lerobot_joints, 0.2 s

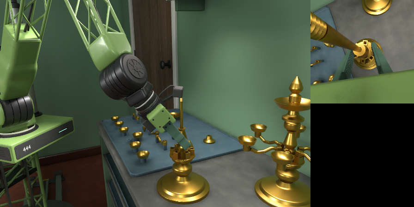R joints 16 34 116 85 28 -127, 852 -110 898, 52 34 -78, 55 -83 0, 45. Torso joints 538. Base. Camera 1014 -697 1170, -37 89 -25, 93 37 -5
{"j1.pos": 16.1, "j2.pos": 34.0, "j3.pos": 116.1, "j4.pos": 84.9, "j5.pos": 28.3, "j6.pos": -127.1, "grip.pos": 43, "t1.pos": 537.6, "forward.pos": 0.0, "left.pos": 0.0, "turn_left.pos": 0.0}

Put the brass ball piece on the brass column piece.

{"j1.pos": 17.3, "j2.pos": 32.2, "j3.pos": 117.1, "j4.pos": 82.6, "j5.pos": 29.0, "j6.pos": -125.6, "grip.pos": 43, "t1.pos": 537.7, "forward.pos": 0.0, "left.pos": 0.0, "turn_left.pos": 0.0}
